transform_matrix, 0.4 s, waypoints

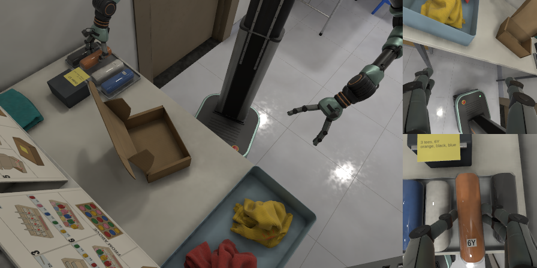R 348 -631 67, 37 -12 -92, -31 -95 0, 41, tips 0 -29 145, 12 28 146, -12 29 146. L 374 305 184, 49 -45 -75, -26 -89 37, 126, tips 0 75 146, 12 -74 147, -12 -74 146. Base. Camera 1111 64 1080, -51 -9 -86, -38 92 12
right matrix: 0.876 -0.310 0.369 0.348 -0.284 -0.951 -0.124 -0.631 0.390 0.004 -0.921 0.067; gripper: 0.041; thumb: 0.000 -0.029 0.145; index: 0.012 0.028 0.146; middle: -0.012 0.029 0.146
left matrix: 0.832 -0.258 0.490 0.374 -0.014 -0.894 -0.448 0.305 0.554 0.366 -0.748 0.184; gripper: 0.126; thumb: 0.000 0.075 0.146; index: 0.012 -0.074 0.147; middle: -0.012 -0.074 0.146
base: 0.000 0.000 0.000

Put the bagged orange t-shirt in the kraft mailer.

right matrix: 0.876 -0.309 0.370 0.348 -0.284 -0.951 -0.123 -0.632 0.390 0.002 -0.921 0.113; gripper: 0.024; thumb: 0.000 -0.017 0.142; index: 0.012 0.018 0.144; middle: -0.012 0.019 0.144
left matrix: 0.832 -0.258 0.491 0.374 -0.013 -0.894 -0.449 0.304 0.554 0.367 -0.747 0.184; index: 0.012 -0.073 0.147; middle: -0.012 -0.073 0.146
